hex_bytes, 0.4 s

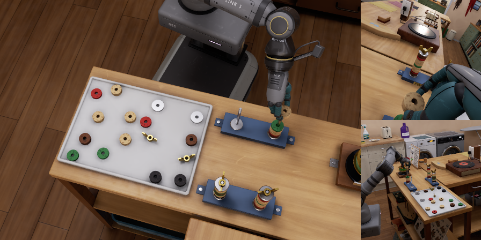R 229 943 438, 33 93 -18, -47 -1 -88, 16, tips 13 19 104, 13 59 105, 6 37 56. Base. Camera 1107, -2 92 40, 100 2 0

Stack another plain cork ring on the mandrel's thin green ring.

7B28188BD800800800FA5800800800800800800800800800800800800
